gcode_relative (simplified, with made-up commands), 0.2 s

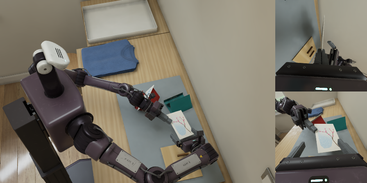R 519 -294 144, 13 90 -41, 96 -22 -17, 110. L 510 -195 141, 42 -81 -41, 33 -29 90, 1. Base. Camera -68 -856 1544, 31 52 -79, 83 -56 -4

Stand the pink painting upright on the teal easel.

T1 G91 G1 X1.2 Y-0.1 Z2.8
T2 G91 G1 X32.6 Y23.9 Z18.3 A1.3 B5.3 C6.4 S0.0
